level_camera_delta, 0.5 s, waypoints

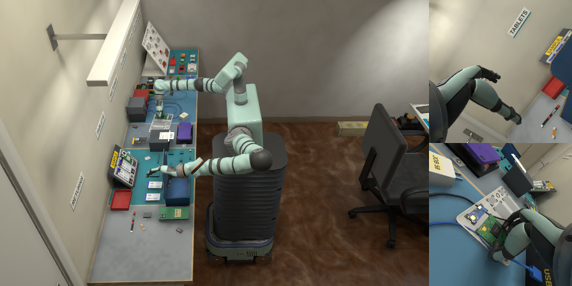R -356 1449 1896, -1 100 0, -8 0 -100, 20, tips 13 17 89, 14 61 89, 5 37 63. L -250 1176 1081, -56 82 -6, 82 55 -16, 81, tips 13 10 103, 18 -89 104, 3 -89 105. Base. Camera 1450, 0 66 75, 100 0 0

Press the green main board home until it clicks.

R501507499500500499495t500504501i500497502m500500495 L497500502500500500500 B500500500
